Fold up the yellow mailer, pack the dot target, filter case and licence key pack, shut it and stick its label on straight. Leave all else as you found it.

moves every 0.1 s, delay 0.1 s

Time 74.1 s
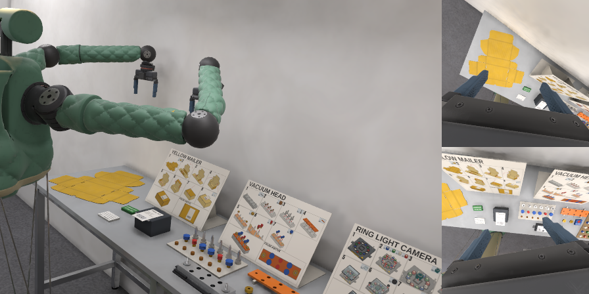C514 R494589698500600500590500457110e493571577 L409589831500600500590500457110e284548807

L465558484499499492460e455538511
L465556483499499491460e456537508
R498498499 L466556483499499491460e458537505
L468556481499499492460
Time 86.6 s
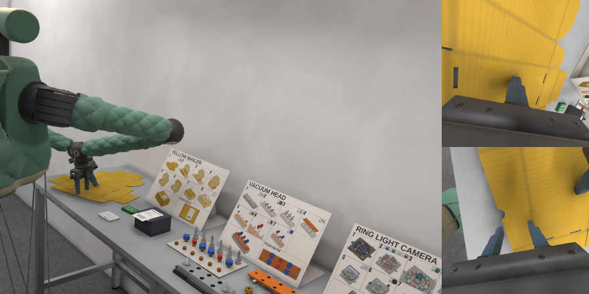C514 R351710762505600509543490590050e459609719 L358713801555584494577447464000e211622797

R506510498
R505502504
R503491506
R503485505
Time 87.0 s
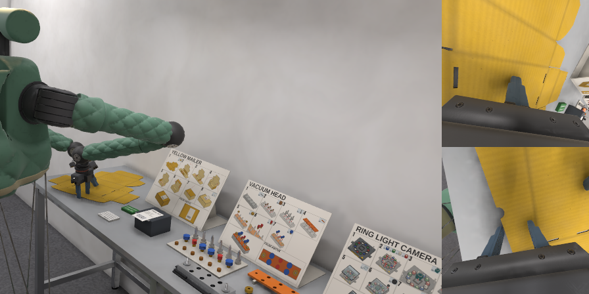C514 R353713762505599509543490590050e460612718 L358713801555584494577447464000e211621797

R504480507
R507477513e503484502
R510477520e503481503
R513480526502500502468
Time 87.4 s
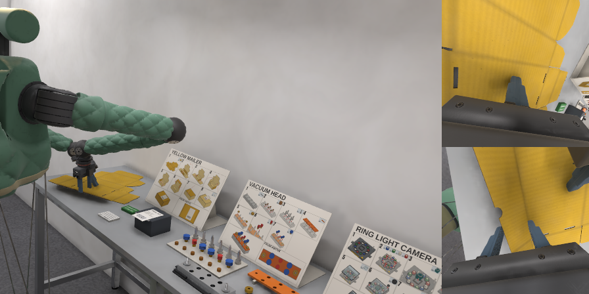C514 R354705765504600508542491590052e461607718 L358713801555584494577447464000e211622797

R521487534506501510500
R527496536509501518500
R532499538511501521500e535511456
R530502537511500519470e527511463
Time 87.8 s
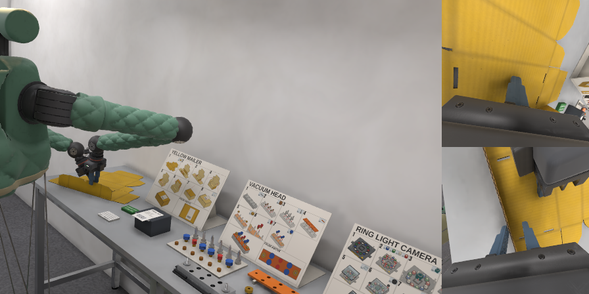C514 R362701778487598516545491589021e469604710 L358713801555584494577447464000e211622797

R521514526512502510500
R511530513512503501500
R503530504509503498500
R500521501
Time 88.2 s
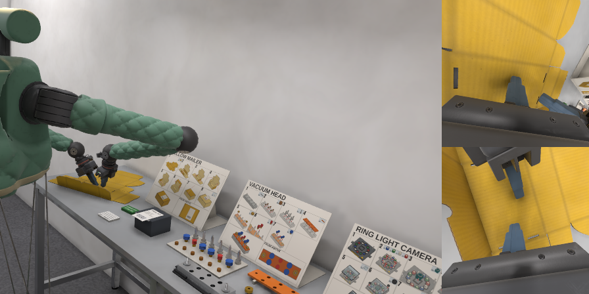C514 R370709787478593531548483586000e475611699 L358713801554584494577448464000e211621797

R500516499
R500515499
R501511499
hold
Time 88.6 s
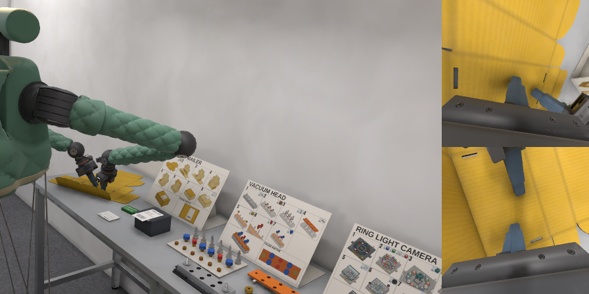C514 R370713787478592533549480585000e474616697 L358713801555584494577447463000e211621797

hold
L491495505500499507500
L481478515500499513540
L466478533501500518540e500467511
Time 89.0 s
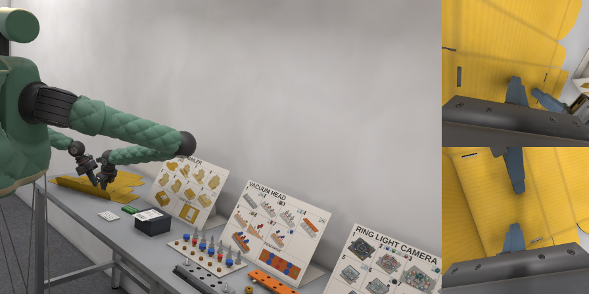C514 R370713787478592533549481585000e474617697 L356712803550587495580452464000e211621798

R501511499500500499500 L457486544501502521540e504468511
L450494553501503524533e508472511
L452497551500503523500e512479510
L464506539500502517500e514490508
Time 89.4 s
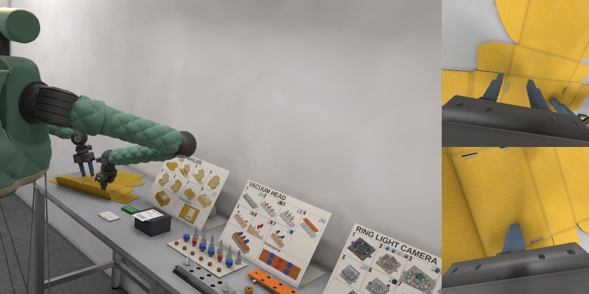C514 R370713787479592534549480585000e475616697 L339707822523597496589477461050e211608801

L478516522500501511500
L490518509
L498513502
L504507497
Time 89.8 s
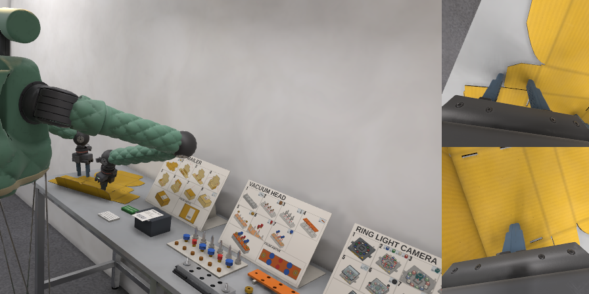C514 R370713787479592533548480585000e475616697 L331713831510599496591489460050e214606803

L507502496
L509501496
L508501496
L507500497
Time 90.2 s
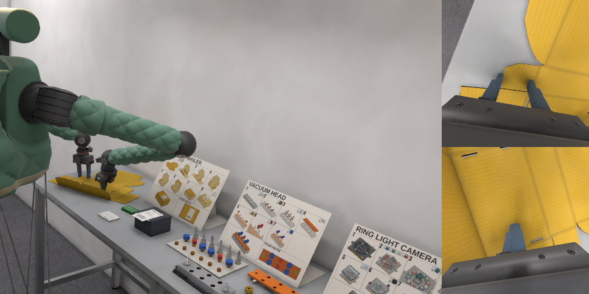C514 R370713787479592534548480585000e475616697 L333714830509600496591490460051e216607803

L506499497
L505497497
L505493496
L506487495
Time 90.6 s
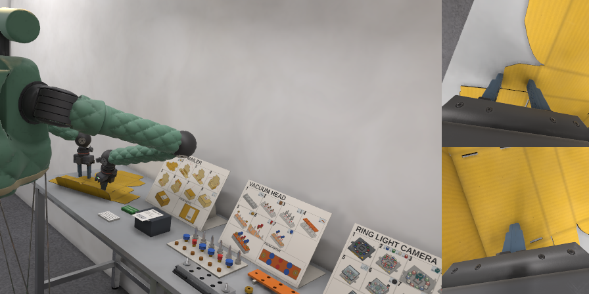C514 R370713787479592533549480585000e475616697 L333714830508600497591491460051e217607803

L508483495
L511480493e507494504
L512480492
L502494496
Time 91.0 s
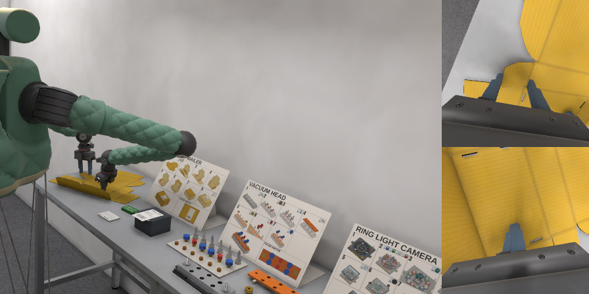C514 R370713787479592533549480585000e475616697 L335707830508600497591491460052e216605804

L490511501
L487522503
L494519502
L502511499497500501500
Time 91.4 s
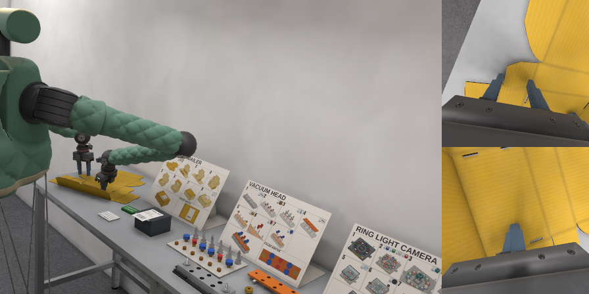C514 R370713787479592534549480585000e475616697 L332711831510599496591490460050e214606803

L507501496495500502500
L508492497491501504500
L506486497488501505500e523498508
L510480495483502506500e531498510
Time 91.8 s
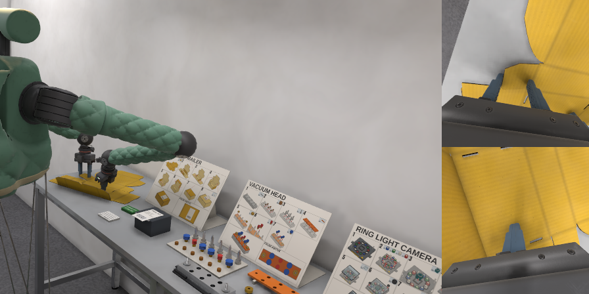C514 R370713787479592534549480585000e475616697 L334712830505599486591490460050e218607804

L514478494479502508500e540501511
L519485492476502512500e556508512
L520492492475503516484
L517499492473503517500
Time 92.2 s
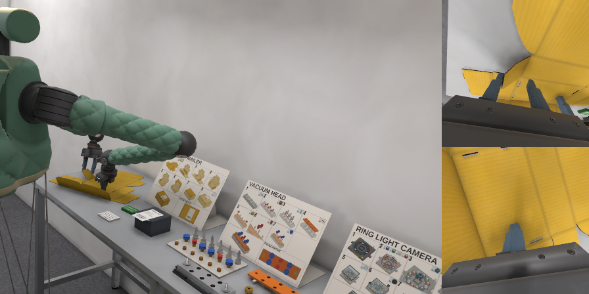C514 R370713787479592534549480585000e475616697 L339705828490590458592492461051e232607807

L511503494472502516471
L505506496473501515500
L501505498477500513480
L499502498486500508500
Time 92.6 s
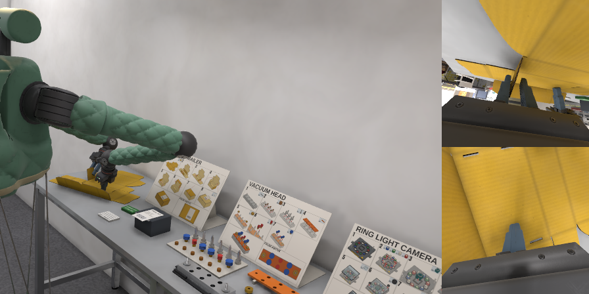C514 R370713787479592534549480585000e475616697 L343707826470564429592499460010e257616807

hold
L499501499
hold
hold
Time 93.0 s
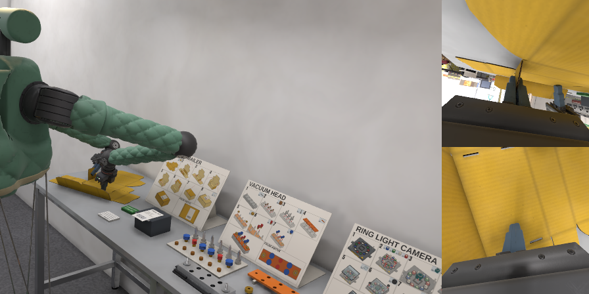C514 R370713787479592534548480585000e475616697 L343707826466557425591500459002e264620806

L498498496510499496500e486490503
L497496492522499491500e462476507
L495495490529499488500
L495495489529499488500
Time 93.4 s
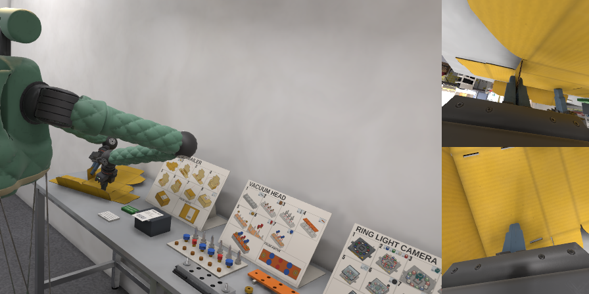C514 R370713787478592534548480585000e475616697 L342706825472574439591500459002e256614808

L495496489528499488500
L496497489528499488500
L496498489529499488500e462485495
L496499489529500488500e469487495
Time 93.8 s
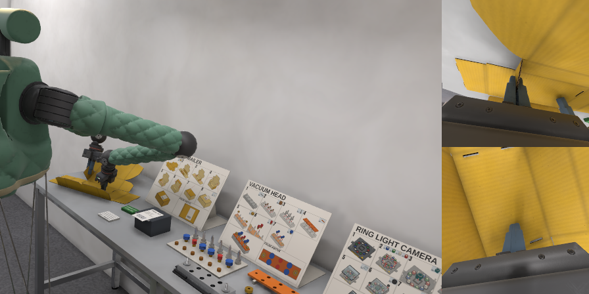C514 R370713787478592534548480585000e475616697 L340705821488596475592501460002e235605809

L496500488529500488500
L496501488528500488500
L495502489527501488500
L496503489528501488500
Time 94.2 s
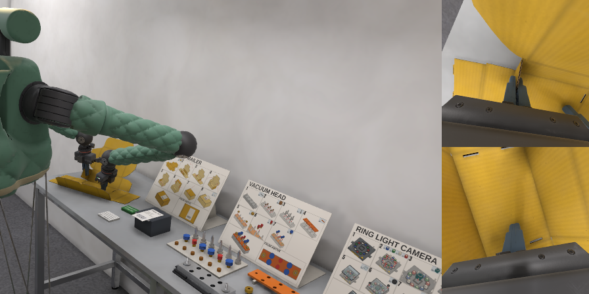C514 R370713787478592533548480585000e475616697 L339706817507598517592501460002e221601806

L496505489527500489500
L497506490526500490500e490525490
L498510491520501492500e495523492
R504508497 L499513493514501495500
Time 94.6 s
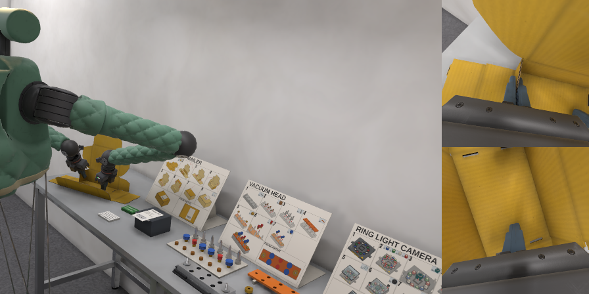C514 R370713788479592533548480585000e475616697 L337708814523582553592500461002e212609801

R519494493505501501500e513498482 L499512495506501498500
R538480488511502503500e530492458
R553476487515504505500e537494440
R559481489516506506500e533501434
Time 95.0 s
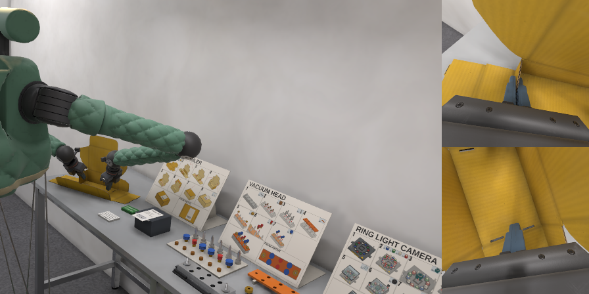C514 R380709785477587543550473582000e480615688 L337708813526575560592500460002e210614800

R561490493516507507500e527506433
R558494499516506506500
R547497514514506503500
R534500530511506501500
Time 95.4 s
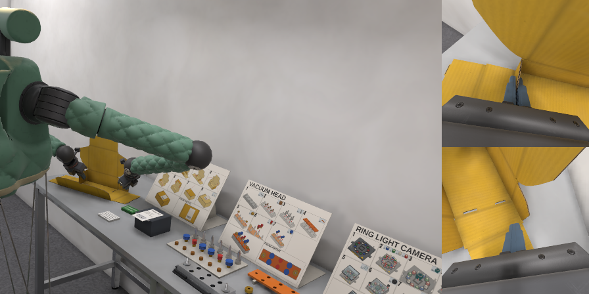C514 R404705782476574563560460569000e492616660 L337708813526575560592500460002e210614799

R515500539508505499500
R499500538506504498500
R479499531 L499510497
R467499521e482516532
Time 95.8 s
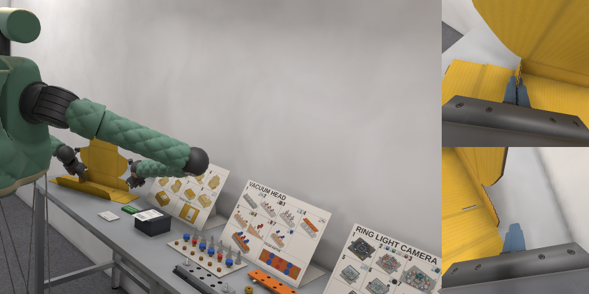C514 R410705797481567572563452561000e489623660 L337708813526575560592500460002e210614799

R468499499500501499500e489512518
R478499479499501497500
R483499469498500494500
R481498471497500491500
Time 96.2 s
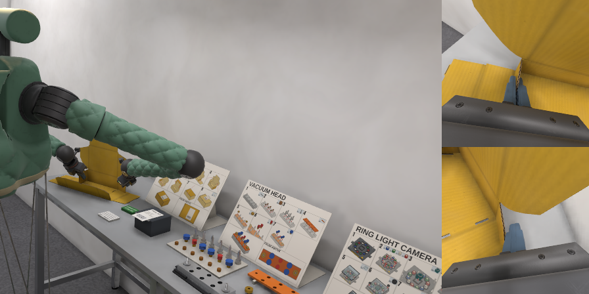C514 R399705795484568572562451561000e486628665 L337708813526575560592500460002e210614799

R477499475495500488500
R474500480494500486500
R470500491494500486500e483502537 L499510497
R469499502495500488500e478502544
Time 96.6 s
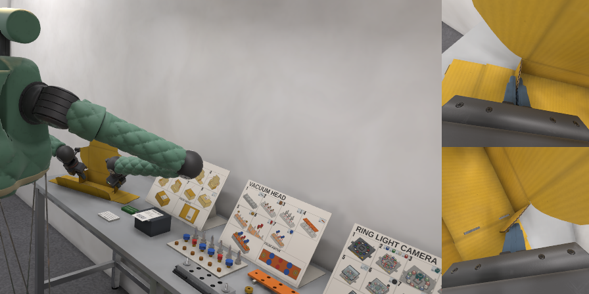C514 R389705786496575566553446565000e484629669 L337708813526575560592500460002e210614799

R471499512496500491500e476502544
R472500520497499494500e476503541
R477499528e477503536
R483497524499500499500e482501527
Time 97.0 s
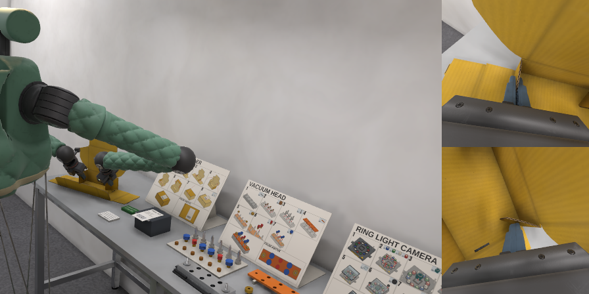C514 R378705793505578562547443568000e476630686 L337708813526575561592500461002e210614799

R489487494499500498500e495497510
R493476459498500497500e509491494
R502473439497500496500e518488482
R509474436496499495500e521487476
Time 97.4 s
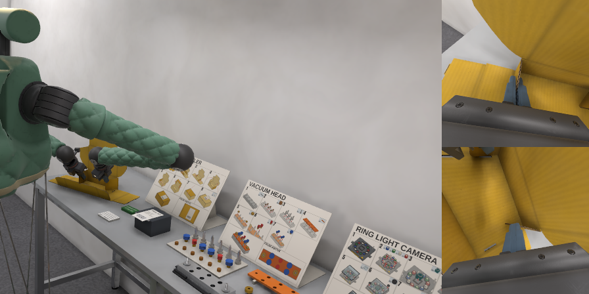C514 R374699786507580560545443569000e474629690 L337708813526575561592500461002e210614799

R515479436496499495500e522487471
R516484436497500496500e522489468
R510497436e517499466
R503511440498500499500e511509469
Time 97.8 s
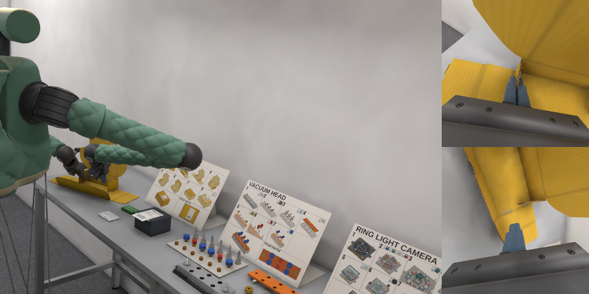C514 R378691760512582557541444572000e482624678 L337708813526575561592500461002e210614799

R503525464e504512479
R506534492e499513489
R510541513e495512497
R512541522e494511502
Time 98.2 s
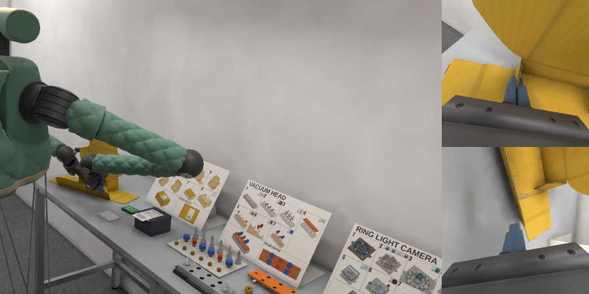C514 R380703749512582556541445573000e484628669 L337708813526575561592500461002e210614799

R512525525e496503506
R510505523e499495508
R507493524499500501500e499490513
R503491525496500502500
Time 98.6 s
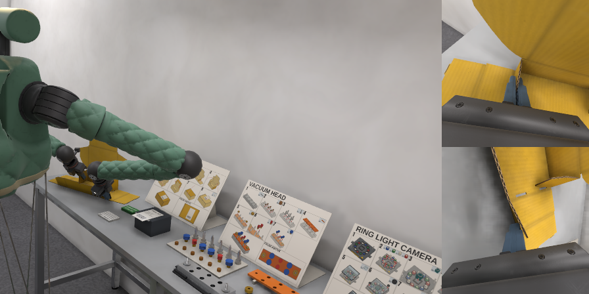C514 R385711759512583555541445573000e483630670 L337708813526575561592500461002e210614799

R496490526493499503500
R489490526490498504500
R481492522487498505500
R475493518486498506500
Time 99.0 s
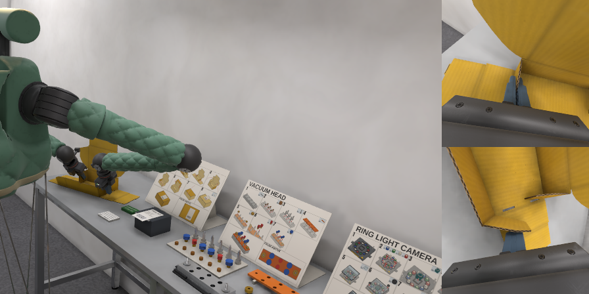C514 R382708769507589546542456579000e482625678 L337708813526575561592500461002e210614799

R470497511486498506500e481495535
R468502504487498505500e480499532
R467506495489498504500
R469508489491498504500
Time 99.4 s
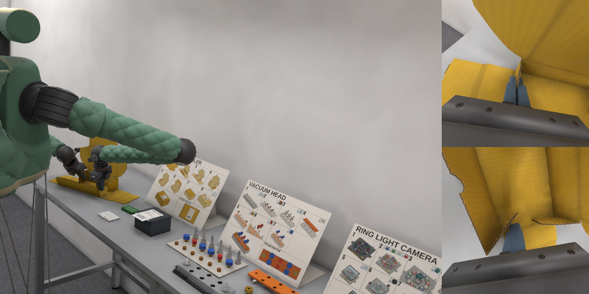C514 R370708774498596527543476587000e475623692 L337708813526575561592500461002e210614799

R482505490
R493501495498500501500
hold
hold
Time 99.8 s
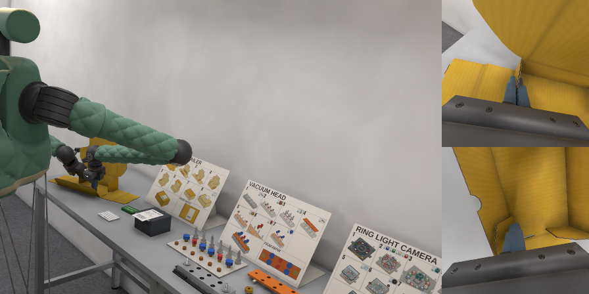C514 R363710771495598521542483589000e471626697 L337708813526575561592500461002e210614799

R501500499
hold
R504490504498500501500
R508471514494501503500
R514457516490501503540
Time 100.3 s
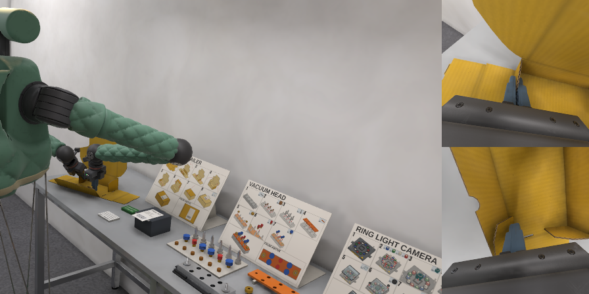C514 R364707773494598519543485589000e471625697 L337708813526575561592500461002e210614799

R517453509488500502540e508468507
R522463500490499501540e511473499
R527481493495499501540e514484488
R524502490498500500540
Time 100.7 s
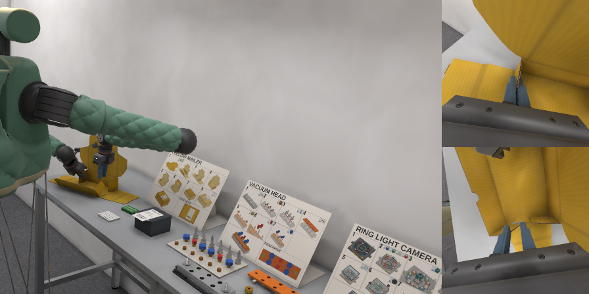C514 R372691776491599505543499590032e475613699 L337708813526575561592500461002e210614799

R515514495499500500530
R507517503
R506512512500500500500
R507508515
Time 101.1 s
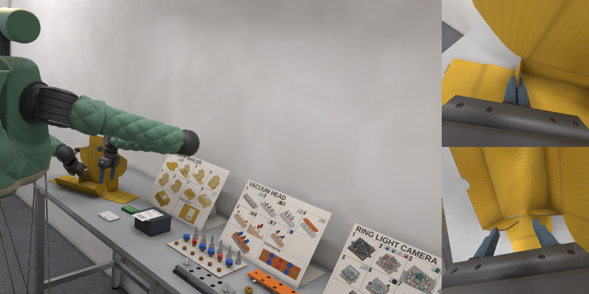C514 R378695775490599504542501591070e477614694 L337708813526575561592500461002e210614799

R506510513
R505513508
R502515502
R500515498 L500510497498501501512
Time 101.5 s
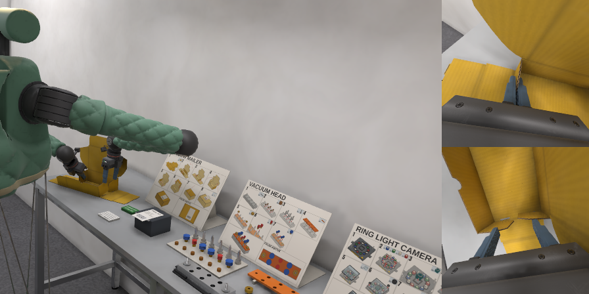C514 R380697781490599503543501590069e476614696 L337708813526575561592500460002e210614799

R499514496
R499514495
hold
hold
